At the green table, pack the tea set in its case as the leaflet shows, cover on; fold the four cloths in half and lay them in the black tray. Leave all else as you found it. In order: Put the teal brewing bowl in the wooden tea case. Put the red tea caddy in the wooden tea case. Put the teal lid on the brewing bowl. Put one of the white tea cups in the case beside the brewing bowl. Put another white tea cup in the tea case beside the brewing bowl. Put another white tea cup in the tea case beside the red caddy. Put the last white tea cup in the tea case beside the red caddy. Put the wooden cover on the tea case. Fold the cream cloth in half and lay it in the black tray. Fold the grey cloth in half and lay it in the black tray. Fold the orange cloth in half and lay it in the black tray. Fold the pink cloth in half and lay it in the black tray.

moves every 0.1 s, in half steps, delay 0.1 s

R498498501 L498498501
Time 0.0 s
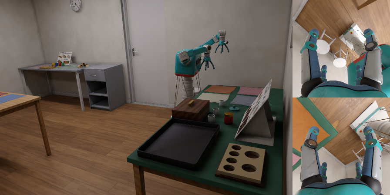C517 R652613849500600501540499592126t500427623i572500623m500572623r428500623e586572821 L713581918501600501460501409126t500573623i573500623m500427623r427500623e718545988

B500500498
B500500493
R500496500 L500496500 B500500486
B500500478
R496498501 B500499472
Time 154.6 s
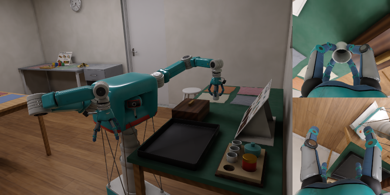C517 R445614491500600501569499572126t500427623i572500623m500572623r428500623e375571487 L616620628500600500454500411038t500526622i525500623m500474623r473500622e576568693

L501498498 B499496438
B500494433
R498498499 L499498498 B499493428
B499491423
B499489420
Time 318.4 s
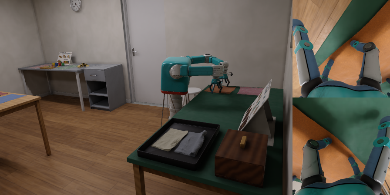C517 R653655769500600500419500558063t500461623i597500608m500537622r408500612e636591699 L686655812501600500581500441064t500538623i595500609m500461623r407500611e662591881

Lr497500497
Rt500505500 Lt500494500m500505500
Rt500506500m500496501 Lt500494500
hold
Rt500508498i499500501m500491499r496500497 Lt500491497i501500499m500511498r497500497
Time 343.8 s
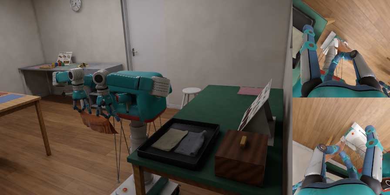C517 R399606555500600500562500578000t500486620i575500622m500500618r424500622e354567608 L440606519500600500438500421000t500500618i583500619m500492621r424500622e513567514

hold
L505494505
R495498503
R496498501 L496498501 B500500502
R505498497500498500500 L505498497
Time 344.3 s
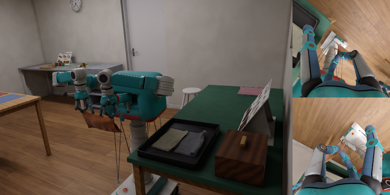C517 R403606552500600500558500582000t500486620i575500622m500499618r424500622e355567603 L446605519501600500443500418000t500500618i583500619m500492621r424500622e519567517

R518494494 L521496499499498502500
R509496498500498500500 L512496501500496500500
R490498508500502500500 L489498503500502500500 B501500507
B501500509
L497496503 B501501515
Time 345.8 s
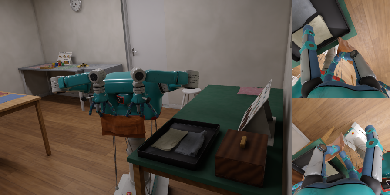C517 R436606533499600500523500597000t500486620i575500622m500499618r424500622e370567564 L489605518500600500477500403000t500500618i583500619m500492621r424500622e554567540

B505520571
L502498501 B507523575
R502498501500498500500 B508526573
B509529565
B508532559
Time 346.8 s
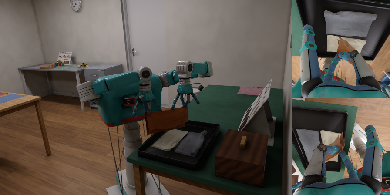C517 R497606526500600499462500592000t500486620i575500622m500499618r424500622e425566514 L549605545500600500538500408000t500499618i583500619m500492621r424500622e588567601

B505549541
B504551536
L500496500 B504554531
B503556525
B502558519
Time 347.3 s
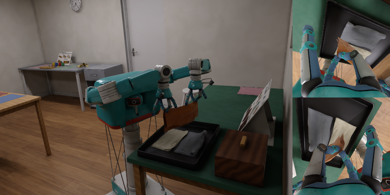C517 R520606531500600499442500581000t500486620i575500622m500499618r424500622e453566503 L566605561500600500558500419000t500499618i583500619m500492621r424500622e592567626

B501560512
R498496501500502500500 B500561504
B499563497
B498564492
L498496501
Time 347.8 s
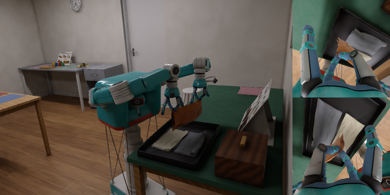C517 R528606534499600499436500577000t500486620i575500622m500499618r424500622e466566499 L572605567500600500565500424000t500499618i583500619m500492621r424500622e592567636

hold
hold
hold
hold
hold
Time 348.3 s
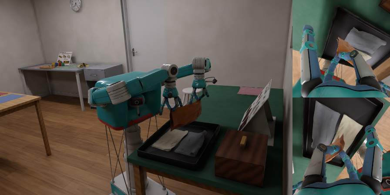C517 R527606533500600500437500578000t500486620i575500622m500499618r424500622e464566500 L571605566500600500564500423000t500499618i583500619m500492621r424500622e592567634

R498498501
hold
hold
hold
B500500503
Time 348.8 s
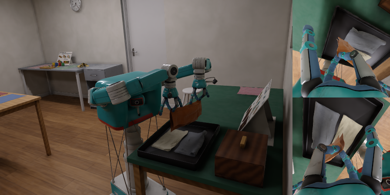C517 R526606532500600500438500579000t500486620i575500622m500499618r424500622e463566500 L570605564500600500563500422000t500499618i583500619m500492621r424500622e592567633

R501496502 L501496504
R502498499 L502500499
R507500506500498500500 L504498509500498500500
R497494510 L496494509
R494496498500500500500 L494496498500500500500
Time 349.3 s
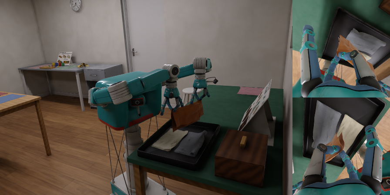C517 R527606533500600499437500577000t500486620i575500622m500499618r424500622e465566500 L571605566500600500564500423000t500499618i583500619m500492621r424500622e593567634

R497498495500502500500 L500500494
hold
hold
hold
R498498499
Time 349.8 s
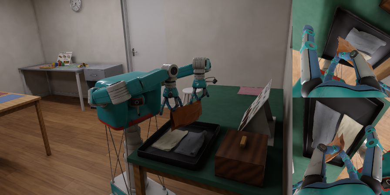C517 R527606533500600499437500578000t500486620i575500622m500499618r424500622e464566500 L571605565500600500564500423000t500499618i583500619m500492621r424500622e592567633

hold
hold
L498496501
hold
hold
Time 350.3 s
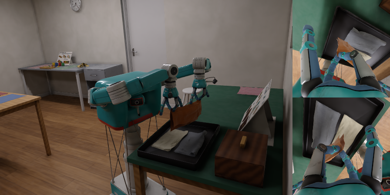C517 R527606533500600500437500578000t500486620i575500622m500499618r424500622e464566499 L571605565500600500564500423000t500499618i583500619m500492621r424500622e592567633

hold
hold
hold
hold
hold
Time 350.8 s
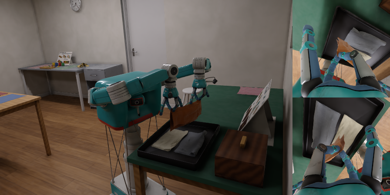C517 R527606533500600500437500578000t500486620i575500622m500499618r424500622e464566499 L571605565500600500564500423000t500499618i583500619m500492621r424500622e592567633

hold
hold
hold
hold
R498502491500496500500 L492502498500496500500
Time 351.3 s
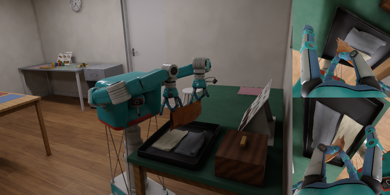C517 R527606533500600500437500578000t500486620i575500622m500499618r424500622e464566499 L571605565500600500564500423000t500499618i583500619m500492621r424500622e592567633

R497506479500490500500 L487508493500492500500
R496512466500486500500 L480512489500486500500
R496514458500482500500 L477514486500482500500
R497516456500480500500 L473516485500480500500
R496516458500482500500 L471516484500480500500
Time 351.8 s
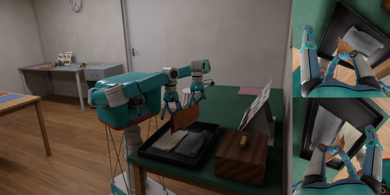C517 R527609525500600500428500569000t500486620i575500622m500499618r424500622e462569497 L566609562499600500572500431000t500499618i583500619m500492621r424500622e591568630

R498516458498482499500 L473516485501480498500
R500516461498480499500 L473514483500482500500
R498512467500484500500 L477512486500484500500
R498506477500490500500 L484508492500488500500
R499502489 L490502497
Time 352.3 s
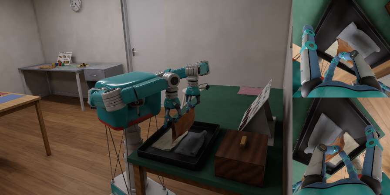C517 R527614514500600500418500557000t500486620i575500622m500499618r424500622e458573494 L560613557500600500583500444000t500499618i583500619m500492621r424500622e589569624

hold
hold
hold
hold
hold
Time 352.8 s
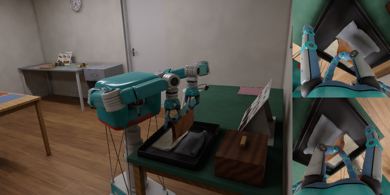C517 R527614513500600500417500556000t500486620i575500622m500499618r424500622e458573494 L559614557500600500583500445000t500499618i583500619m500492621r424500622e589569623

hold
hold
hold
hold
hold
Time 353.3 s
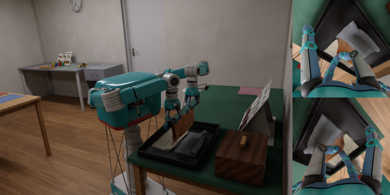C517 R527614513500600500417500556000t500486620i575500622m500499618r424500622e458573494 L559614557500600500583500445000t500499618i583500619m500492621r424500622e589569623

hold
hold
hold
R499498502
R495506505500498500500 L497500503
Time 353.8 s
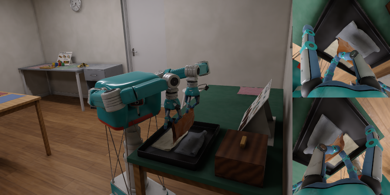C517 R527614513500600500417500556000t500486620i575500622m500499618r424500622e458573494 L559614557500600500583500445000t500499618i583500619m500492621r424500622e589569623

R490514506 L493504504
R490518508 L490506506500498500500
R490518508 L490506506
R488518507500498500500 L493506504
R488518507 L493506504
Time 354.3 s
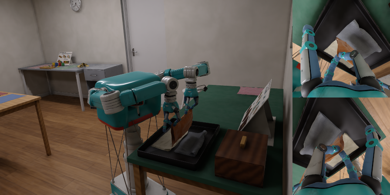C517 R524620515500600500416500555000t500486620i575500622m500499618r424500622e456576492 L557616558500600500584500446000t500499618i583500619m500492621r424500622e589570624

R490518506 L490506506
R490516508 L490506506501498498500
R488512507500498500500 L488508507
R488508507 L483508508
R490506508 L483508510
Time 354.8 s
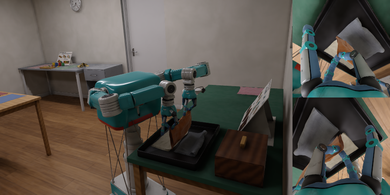C517 R522624516500600500416500554000t500486620i575500622m500499618r424500622e454578491 L555618559500600500584500446000t500499618i583500619m500492621r424500622e589571623

R490506506 L482508512
R490504506500498500500 L482508512500498500500
R490504508 L482508512
R490504508 L483510510
R490506506 L483510508
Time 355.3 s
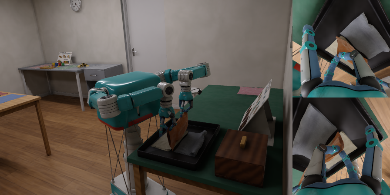C517 R519626518500600500415500553000t500486620i575500622m500499618r424500622e452579490 L550622562500600500585500447000t500499618i583500619m500492621r424500622e589572623

R495506503 L495510503500498500500
R501506498 L506514500
R505508497 L511516497
R504508499 L510512494
R502502501 L505506497
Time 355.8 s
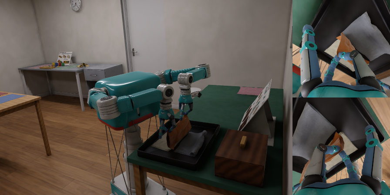C517 R519629518500600500415500553000t500486620i575500622m500499618r424500622e452581490 L551626562500600500585500447000t500499618i583500619m500492621r424500622e590575623

hold
hold
hold
hold
hold
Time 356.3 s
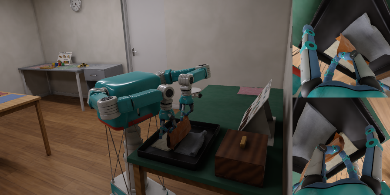C517 R519629518500600500415500553000t500486620i575500622m500499618r424500622e452581490 L551627562500600500585500447000t500499618i583500619m500492621r424500622e590575623

R500494500 L501484498
R502490499 L503470497
R504486499 L502466499
R504486501 L504468499
R504486499 L505470497
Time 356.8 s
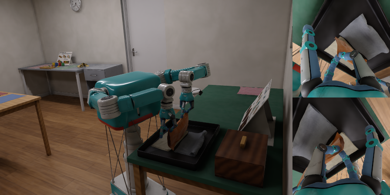C517 R520628518500600500415500553000t500486620i575500622m500499618r424500622e453580490 L552621561500600500585500447000t500499618i583500619m500492621r424500622e590573623

R504488499 L505470497
R507492498 L510480492
R509494496 L520494489
R509496496 L524500488
R509498496 L524500488
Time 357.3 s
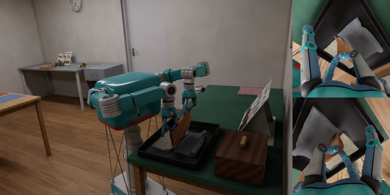C517 R522626517500600500415500553000t500486620i575500622m500499618r424500622e454579491 L556617558500600500585500447000t500499618i583500619m500492621r424500622e589571623

R509496496 L522500487
R509496496 L520500487
L512506493
L502512501
R498496501 L497516503
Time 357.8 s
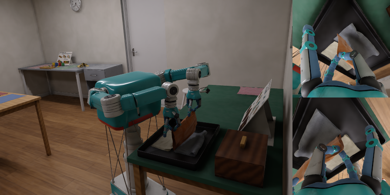C517 R525626516500600500415500553000t500486620i575500622m500499618r424500622e456579492 L561619555500600500585500447000t500499618i583500619m500492621r424500622e589572622

L497514505
R493498502 L487508509
R491498504 L480500513
R488498505 L475496516
R488498507 L475496516
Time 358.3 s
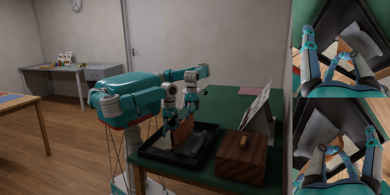C517 R523626516500600500415500553000t500486620i575500622m500499618r424500622e455579491 L557621558501600500585500447000t500499618i583500619m500492621r424500622e590573623

R488498505 L476498514
R488498505 L476498514
R488498507 L477496517
R490498508 L477496517
R490498506 L476498514
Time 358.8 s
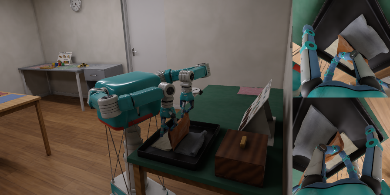C517 R520626518500600500415500553000t500486620i575500622m500499618r424500622e453580490 L551621562501600500585499447000t500499618i583500619m500492621r424500622e590573623

R488498505 L476498514
R488498505 L476496514
R488498505 L478496515
L485498511
hold
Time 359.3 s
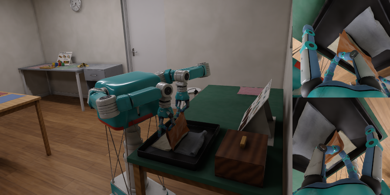C517 R518626519500600500415500553000t500486620i575500622m500499618r424500622e451580490 L545622565501600500585499447000t500499618i583500619m500492621r424500622e589572623

R499496502
hold
hold
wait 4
R500498500 L502504501
R501500498 L505510497
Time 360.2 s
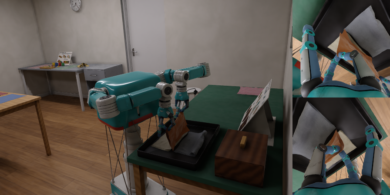C517 R518626519500600500415500553000t500486620i575500622m500499618r424500622e451580490 L545622565500600500585500447000t500499618i583500619m500492621r424500622e589572623

R502500499 L507512498
R502500499 L507512498
R505498497 L509508496
R507498496 L510504494
R507498496 L512502495
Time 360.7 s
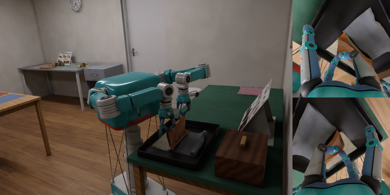C517 R519627518500600500415500553000t500486620i575500622m500499618r424500622e452580490 L548625563500600500585500447000t500499618i583500619m500492621r424500622e590575623

R507498496 L512502495
R507498496 L512502495
R507498496 L512502495
hold
L502498501
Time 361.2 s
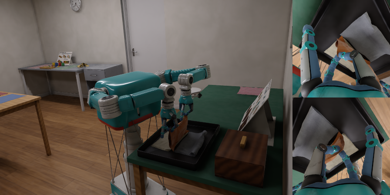C517 R522627516500600500415500553000t500486620i575500622m500499618r424500622e454580491 L551627562500600500585500447000t500499618i583500619m500492621r424500622e590575623

hold
hold
hold
hold
hold
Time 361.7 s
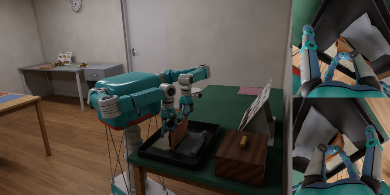C517 R522627516500600500415500553000t500486620i575500622m500499618r424500622e454580491 L551627562500600500585500447000t500499618i583500619m500492621r424500622e590575623

hold
hold
hold
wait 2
R505496497 L505496497
R512496495 L512494493
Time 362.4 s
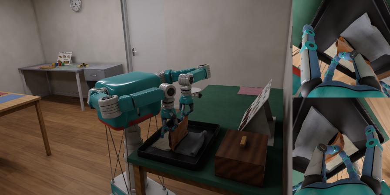C517 R521627516500600500415500553000t500486620i575500622m500499618r424500622e454580491 L551627562500600500585500447000t500499618i583500619m500492621r424500622e590575623

R514496493 L517494492
R512496493 L514496493
R507504496 L507504496
R499514502 L499512502
R488512507499500498500 L490510508
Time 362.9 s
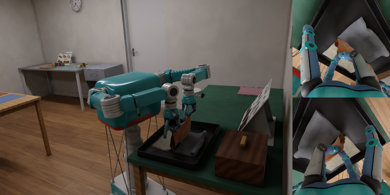C517 R525628514500600500415500553000t500486620i575500622m500499618r424500622e456580492 L554627560500600500585500447000t500499618i583500619m500492621r424500622e590576623

R480504511 L480502511499500498500
R478500513497500495500 L476498514497500495500
R478500513 L476500514497500495500
R478500513499500498500 L478502513497500495500
R479500511499500496500 L478500513
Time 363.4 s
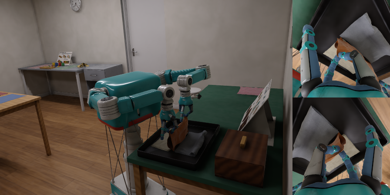C517 R521630517503600498415503553000t500486620i575500622m500499618r424500622e452582490 L550629562503600498585497447000t500499618i583500619m500492621r424500622e590576623

L485498509t500480482
R495498503
hold
hold
hold
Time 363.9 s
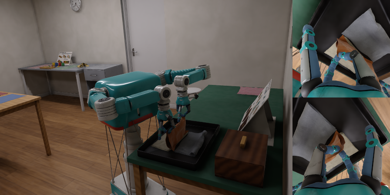C517 R518630518505600498415505553000t500486620i575500622m500499618r424500622e450582489 L547629564504600498585495447000t500499618i583500619m500492621r424500622e590576623

hold
L499498502
hold
hold
hold
